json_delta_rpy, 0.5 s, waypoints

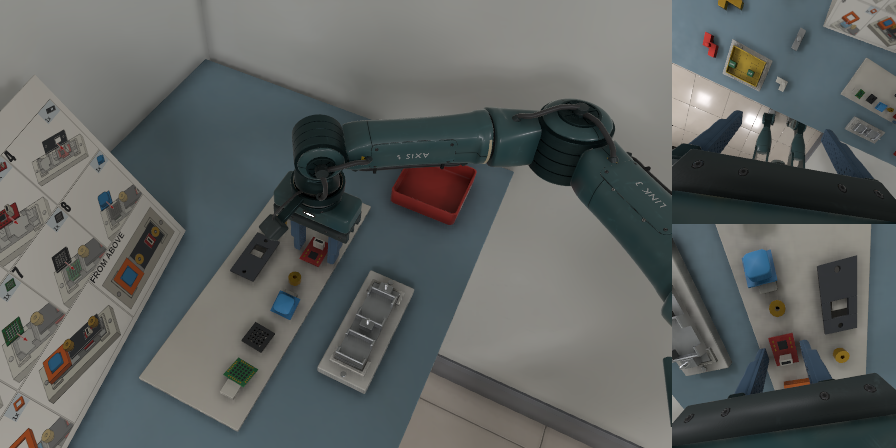R 502 -416 27, 0 0 -100, 97 -24 0, 44. L 507 89 328, 0 0 -100, 0 -100 0, 110. Base. Camera 393 62 739, 10 -59 -80, -98 -22 4

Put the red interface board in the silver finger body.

{"right": {"position": {"x": -0.1, "y": 0.0, "z": -1.4}, "grip": 0.26}, "left": {"position": {"x": -0.1, "y": 0.0, "z": 0.1}}, "base": {"forward": -0.3, "left": 0.1, "turn_left": 0.0}}
